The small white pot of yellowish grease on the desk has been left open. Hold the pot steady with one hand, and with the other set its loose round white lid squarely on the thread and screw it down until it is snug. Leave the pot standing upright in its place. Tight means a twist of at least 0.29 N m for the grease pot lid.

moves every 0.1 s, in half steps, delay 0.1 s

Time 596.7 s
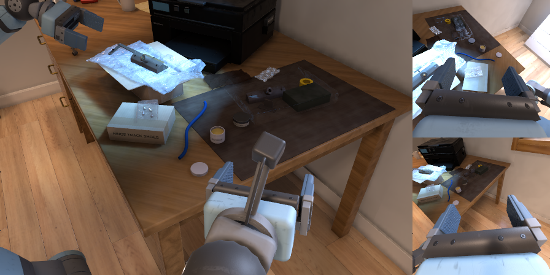C539 R520582327536524590593491465094e460640228 L430581457591539486483506402094e301611446

hold
R501504506 L507502498500498503500
R501508514502498501497 L515506497502496510500
R504518529504494501500 L529512493505492519500
R507532545507490501495 L546518489504486529500
R508538553507488501500 L554520488506482534500e555426585
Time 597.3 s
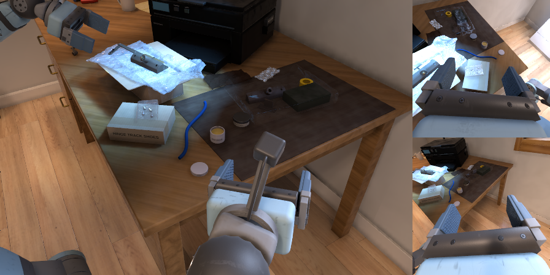C539 R521586334532521592595493469089e459641231 L436583455585551493488506401094e307603456

R506538555507488501500 L550520490506482534500e569438573
R506536555510488501497 L546520492507484532500e593490544
R505538559510488501500 L550520490506482534500e624532523
R509544565509486502500 L557520485506480536500e642532517
R510546566509486502500 L560520485506482539500
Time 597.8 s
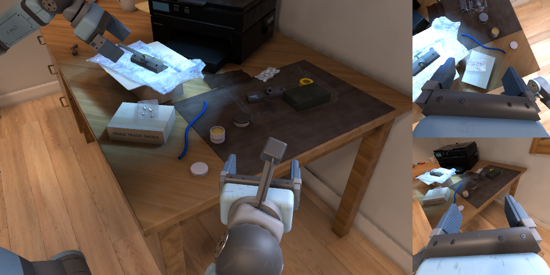C539 R522596348522514596598495479086e459643237 L449589453567574509502510401094e327600467

R507544566512486502495 L557520485506482539500
R506544565512486502500 L554520485506480539500e628492503
R507546566510486501500 L551524485508480540500e616470508
R510544566510486501500 L548526486508482538500e599454512
R507544566509486502495 L548530486506482536497e594448508
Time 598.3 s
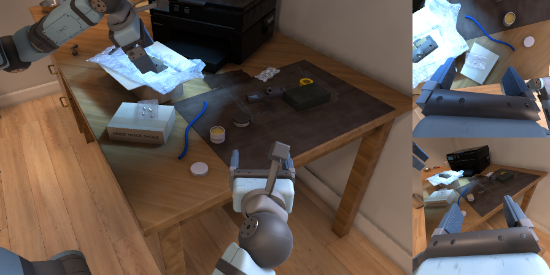C539 R525609369507504600600498493081e462643250 L466596448528593525516521404094e369596471

R507544566509486502500 L554538485503484528500e581448505
R507546566509486502500 L562548482499490517494e566454503
R507544566510486501500 L568562478492496501500e544468500
R507544566510486501495 L572574476485502487494e527502489
R507544566509486502500 L570582478483504480500
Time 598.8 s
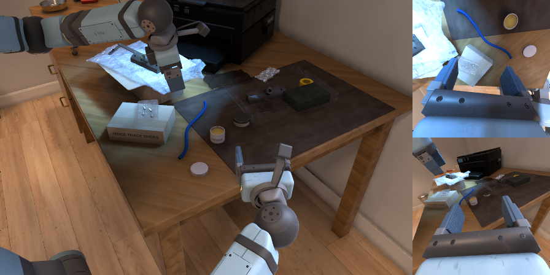C539 R527621385494495600600500506071e463642264 L481608444514596525521521405079e384586471

R509544565509488502500 L565588478481504479494
R507542560509488502500 L562588479483506480500
R505536554507488501497 L555582481484504482497
R506524536506492499500 L541562485487502484500
R503514521503496500500 L526540491492502488500
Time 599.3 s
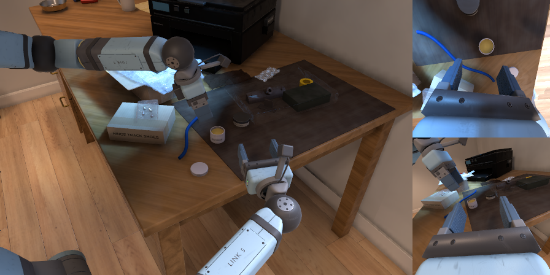C539 R529631402483487598598500518068e466637284 L498631439530595509520503402070e389597464

R501506508 L512518495
hold
hold
L500502500498502499497
L504510501500502500497
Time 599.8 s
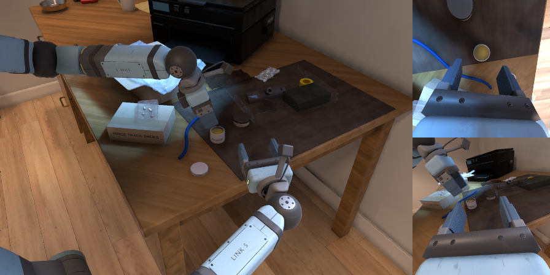C539 R529633404482486597598500519068e467636288 L501634438534594507519500402070e389600462

L509520502500500500495
L516536503
L519550505500500500496
L517548504
L514538502
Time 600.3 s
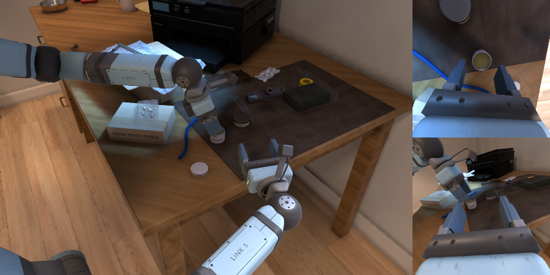C539 R529633403482486597598500519068e467636288 L504644439534594506519500402058e391602460

L510526503
L506520502
hold
L501502498500500500497
hold
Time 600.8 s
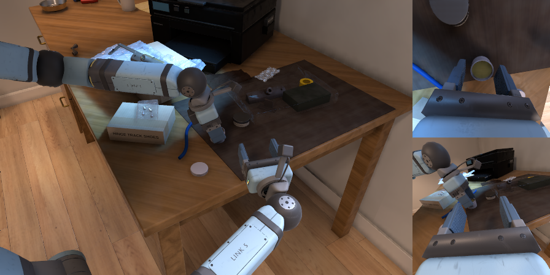C539 R529633403482486597598500519068e467636288 L506649439534594507519500402057e393604457

L500500500500500500479
hold
hold
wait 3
L500488500
L501470498
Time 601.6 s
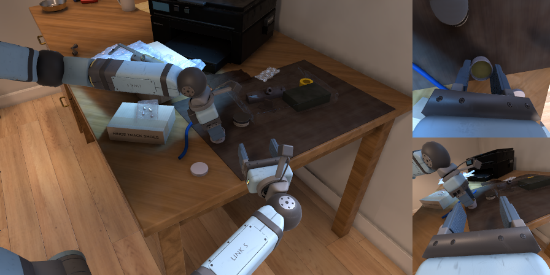C539 R529633403482486597598500519068e467636288 L506649439534594507519500402041e393604457

L507444495
R500500503 L515426492
R498500514 L532424480
R496500530500500500496 L549436466
R493500549 L561456457
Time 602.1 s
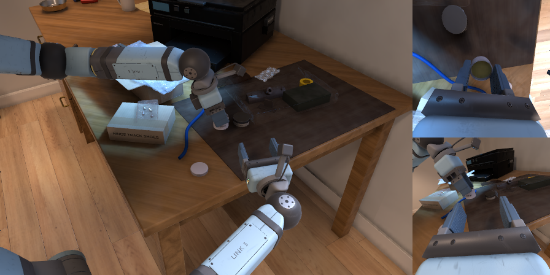C539 R528633406482486597598500519068e467635290 L511632436534594507519500402041e401598457

R492500563500500500493 L566472456
R490502565e499474557 L552486465
R490500559 L532492477
R491500552 L513496490
R493500546500500500497
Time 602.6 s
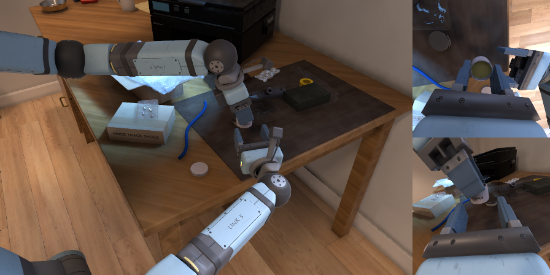C539 R526633422481486597598500519061e468627304 L525626427534594507519500402041e413595450

R493500536
R494500529 L500500500
R497500516
hold
hold
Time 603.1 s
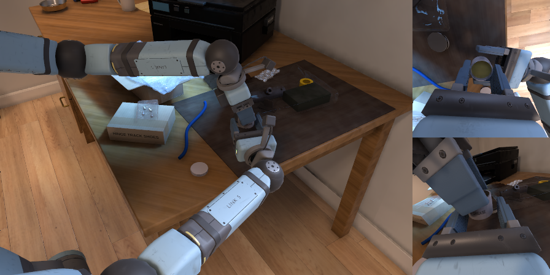C539 R524633430481486597598500519058e469623310 L525626427534594507519500402041e413595450

hold
R500500500500500500475
hold
hold
hold
hold
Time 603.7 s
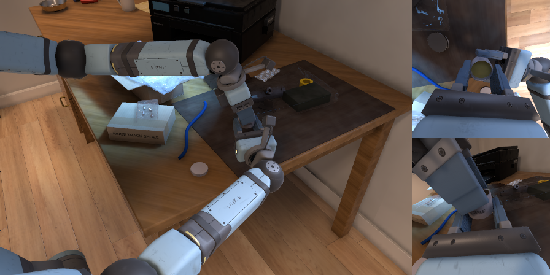C539 R524633430481486597598500519041e469623310 L525626427534594507519500402041e413595450

hold
hold
hold
L500502500500500500516
hold
R500498500
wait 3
L500490500
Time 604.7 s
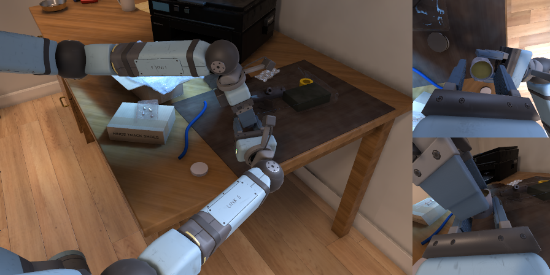C539 R525633430481486597598500519041e469623310 L525627427534594507519500402057e413595450

L500476500
L491466495497494500500
L473464485495482503500
L452474473491468508504
L435488462487458510500
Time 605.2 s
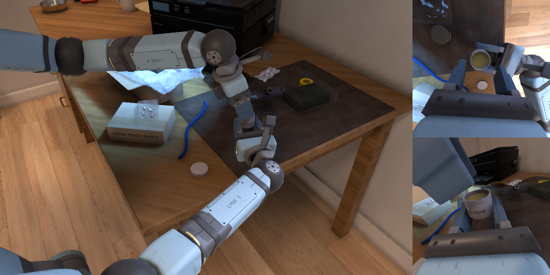C539 R525633430481486597598500519041e469623310 L519619423531595507532497405057e412594451

L431500458484452510506
L432508459483450512500
L439520464484450513500e479542485
L448532469487450515500e481544479
L455542473489450517504e484532484
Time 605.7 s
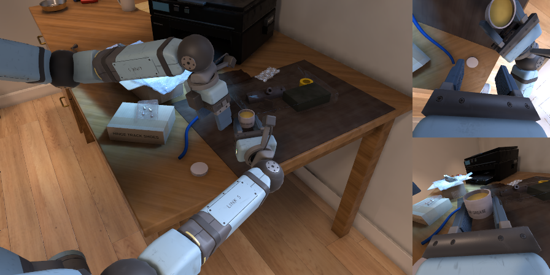C539 R525633429481486597598500519041e469623310 L503621414519598505568490428063e406602450

L463552479490450515500e488516495
L469560484493452515500e489520491
L475562487493452515500e490528484
L482554487494460513503e493520486
L488538493495472509500
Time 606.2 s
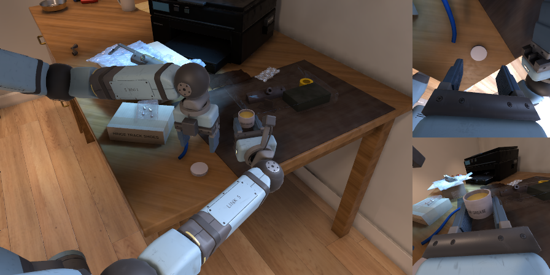C539 R525633430481486597598500519041e469623310 L494638408502600501595498470070e402610446

L493522496496484505500
L497508497
hold
hold
hold
L500510500
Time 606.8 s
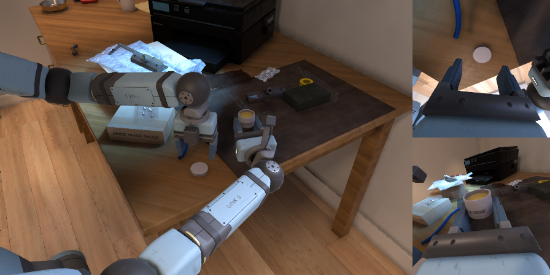C539 R525633430481486597598500519041e469623310 L493641408500600500597500477070e401612445

L500522500500500500495
L503540500
L503552500500500500492
L501550498
L503538500500500500497
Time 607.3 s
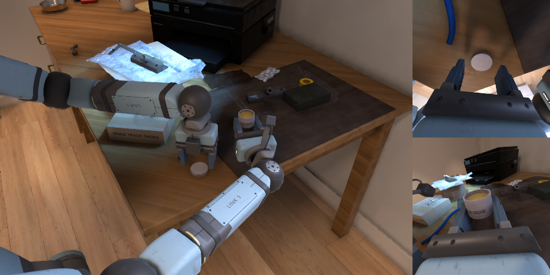C539 R525633430481486597598500519041e469623310 L493650408500600500597500477062e400614444

L500528500
L500520500
L500510500
hold
hold
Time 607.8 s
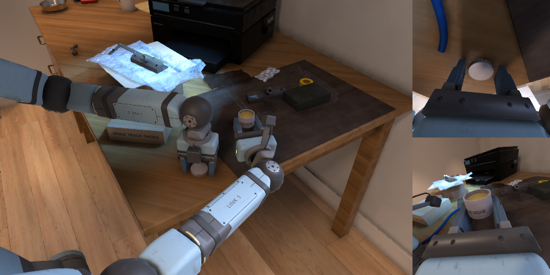C539 R525633430481486597598500519041e469623310 L494656408500600500597500477059e400616442

L499500502500500500479
hold
L500500500
hold
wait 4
L500484500500496500500
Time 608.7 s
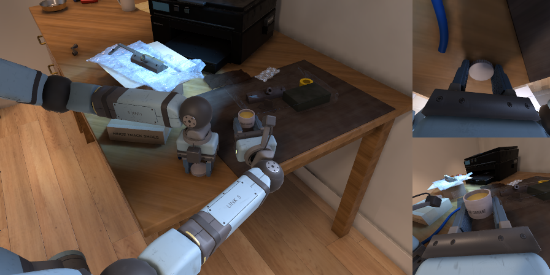C539 R525633430481486597598500519041e469623310 L493656408500600500597500477046e400616442

L502462501500494500500
L509434505500488500500
L519414511500478500500
L531406518500470500500e540450518
L542410525502464501500e547440518
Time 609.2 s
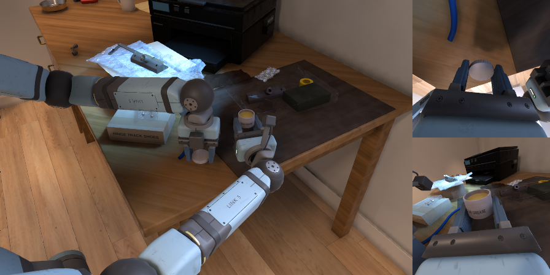C539 R525633430481486597598500519041e469623310 L496642409500600500599500487046e403612444

L552416531500458500500e550432515
L558428533500454500500e549440504
L557448535500450500500
L552472531500446500500
L552488531500446500500
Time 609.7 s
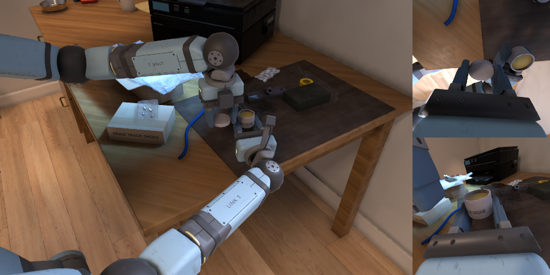C539 R524633429481486597598500519041e469623310 L509622417500600500596500528046e416596446

L551498532501446498500
L547504528501448498500
L540506523501452498500
L528510516501470498500
L518514510501488498500
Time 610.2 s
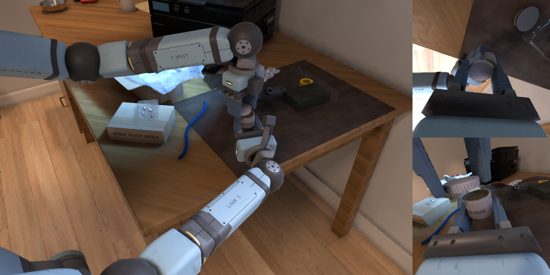C539 R525633430481486597598500519041e469623310 L523621426500600500568500573046e426592438

L508510506500496500500
hold
hold
hold
hold
L501504498
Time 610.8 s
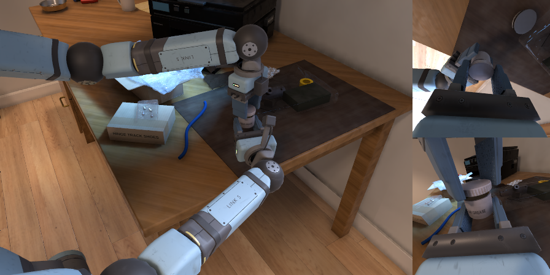C539 R525633430481486597598500519041e469623310 L525623427500600500566500575046e427592437

L501508498
L501510498
L500510500
L500510500
L500510500
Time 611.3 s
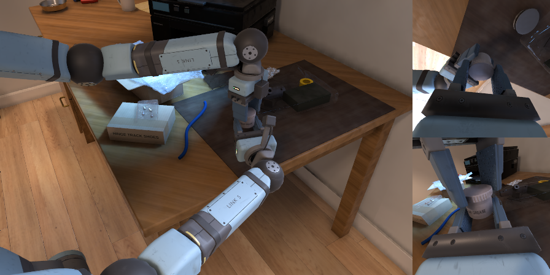C539 R525633429481486597598500519041e469623310 L525625427500600500566500575046e426592437

L500510500
L500512500
R500498500500500500500 L500498500
hold
hold
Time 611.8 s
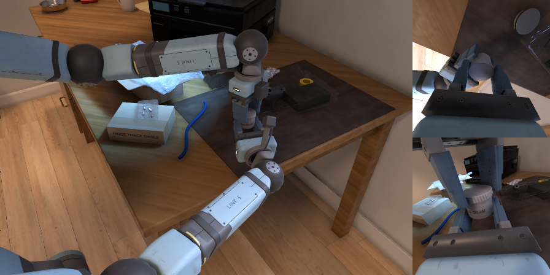C539 R525633429481486597598500519041e469623310 L525625427500600500566500575046e426592437

R500502500
hold
hold
L500500500500528500500
L500500500500558500500
L500500500500582500500
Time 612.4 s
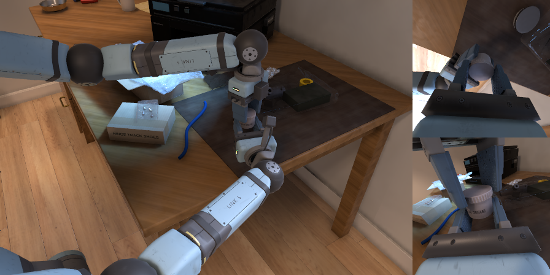C539 R525634429482486597598500519041e469623310 L525625427500600500577500564046e426591438

L500500500500600500500
L500500500500606500500
L499500502499608502500
L500500500499610502500
L498500499500608500500
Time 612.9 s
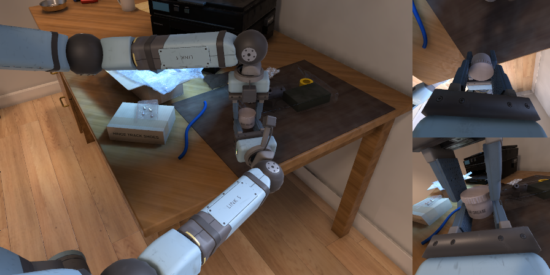C539 R525634430482486597598501519041e469623310 L525626427500600500597500474046e426586442

L498500499502608501500e501488506
L500500500500608503500
L500502500500608503500
L499500502500608500500
L499500502500610500500
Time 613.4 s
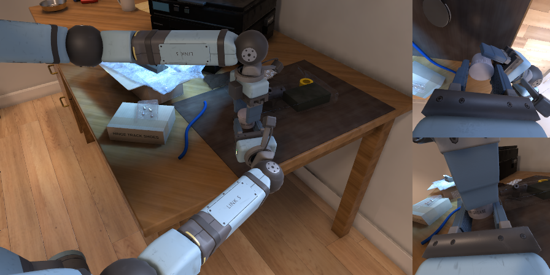C539 R525634429482486597598501519041e469623310 L525626426500600500537500407046e427582443

L500500500500608500500
L500500500500608500500
L500500500499610502500
L500500500499608502500e499494502
L500500500499608502500
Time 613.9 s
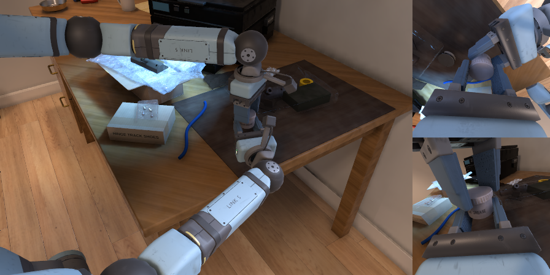C539 R525634430482486597598501519041e469623310 L525626427500600500431500428046e427578445

L500502500499608502500
L500500500499608502500
L498500499499608502500
L498500499499608502500
L497500500497604503500
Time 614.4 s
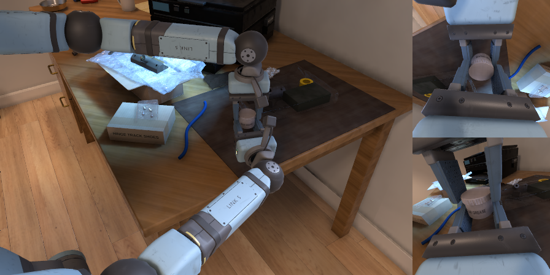C539 R525634429482486597598501519041e469623310 L525626427501600500402501522046e427574447

L499502502500594503500
L500502500502582501500
L500500500500570500500
L498500499499556502500
L498500499499542502500
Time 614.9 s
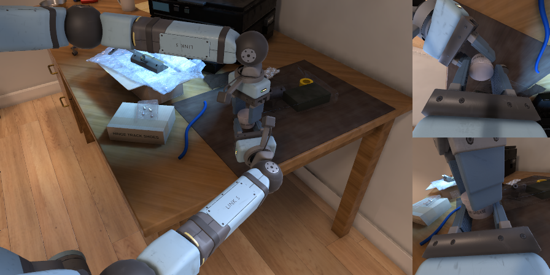C539 R525634430483486598599500517042e468624309 L525626427500600500445500583046e428572447

L500500500500530500500
L499500502500520500500
L497500503500512500500
hold
hold
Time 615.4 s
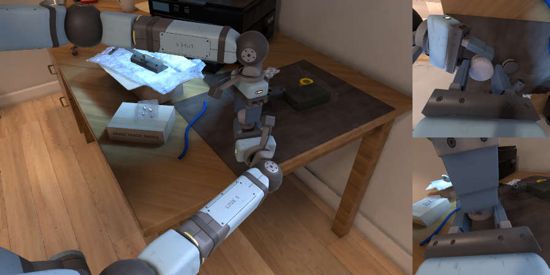C539 R525633430483486598599500517041e468624310 L525626426499600499461501592046e428572447

R500500497500496500519
hold
hold
L500500500501500498500
R500500497
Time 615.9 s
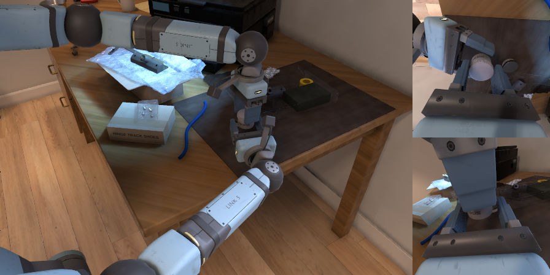C539 R525633429482486597598500518060e468623310 L525626427499600499463500593046e428572447

R503500484
R507500467500500500505
R513502438
R515500413502500501509
R517500402 L489502507500498500500
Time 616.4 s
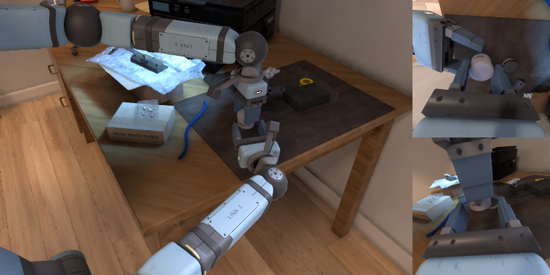C539 R526633422482486597598500518065e468628303 L525626427500600500463500593046e428572447

R517500408 L475504518500496500500
R512500432 L453510531500490500500e455514541
R507500457500498500500 L436518543500484500500e438520552
R504498480 L432532545500482500500
L440544541500480500500
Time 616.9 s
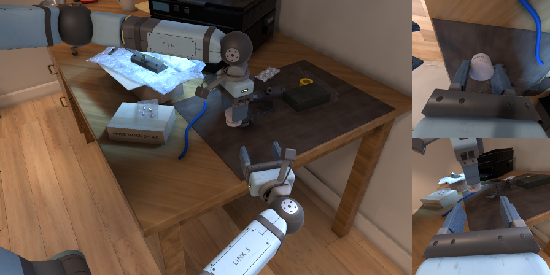C539 R530633401481486597598500519069e467636286 L515629433500600500456500590046e418574456

R500500500 L463560526500478500500
L483570512499480502500
L496560502499486502500
L500542500500490500500
L500528500
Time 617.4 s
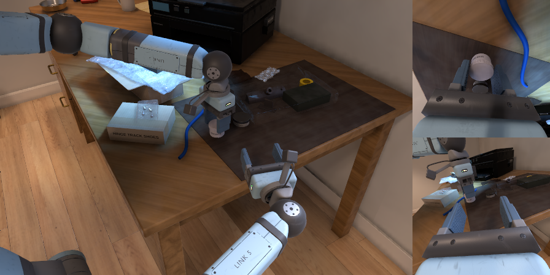C539 R530634400481486597598500519069e467636285 L506645439500600499440500580046e410583459

L500520500
L500510500
hold
L500504500
hold
L500500500
hold
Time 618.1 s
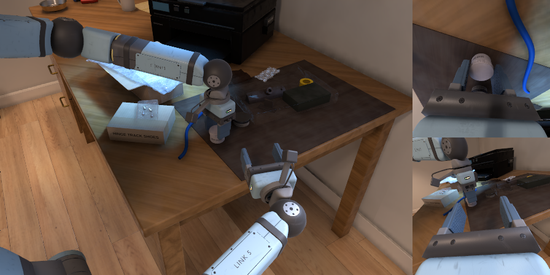C539 R530633400481486597598500519069e467636285 L506648439500600500439500579046e410583458

hold
hold
L500500500500500500514
hold
hold
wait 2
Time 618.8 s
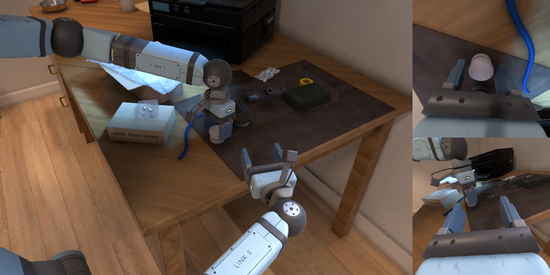C539 R530633400481486597598500519069e467636285 L506648439500600500439500579060e410583458

L500492500
L500480500500500500507
L496456499501500498500
L490434497502500494504
L482426493504500485500
L476432491509500476504
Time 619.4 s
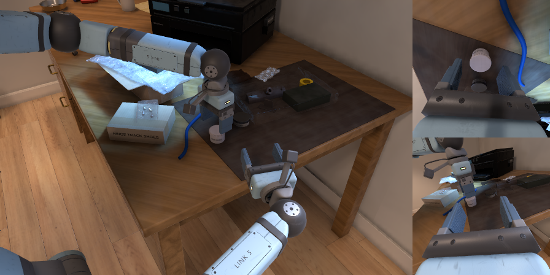C539 R530633400481486597598500519069e467636285 L505639439502600501439501579071e408580462

L472434490510500472500
L469438490510500472500
L476450491508500478500
L487468494503500487500
L494484498502500494500
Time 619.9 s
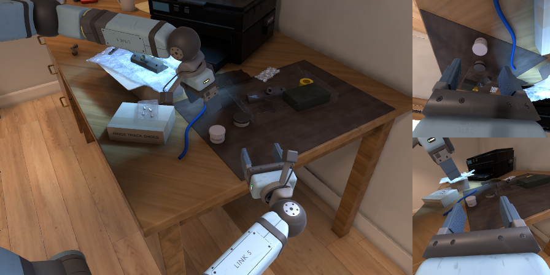C539 R530633400481486597598500519069e467636285 L498622436525596510440508580075e395574471

hold
hold
hold
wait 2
L502502501
hold
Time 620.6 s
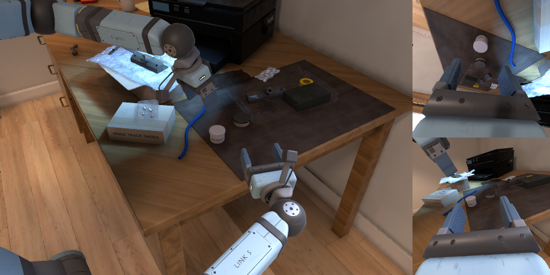C539 R530633400481486597598500519069e467636285 L497620436528596511440508580075e394573472

hold
hold
hold
hold
hold
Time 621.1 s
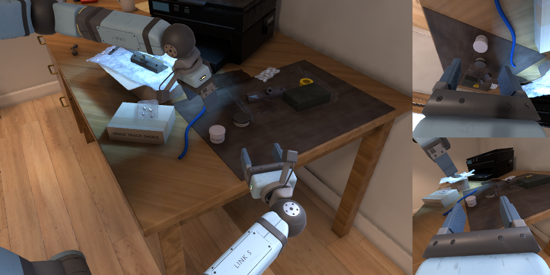C539 R530633400481486597598500519069e467636285 L498620436528596511440508580075e394573472

hold
hold
hold
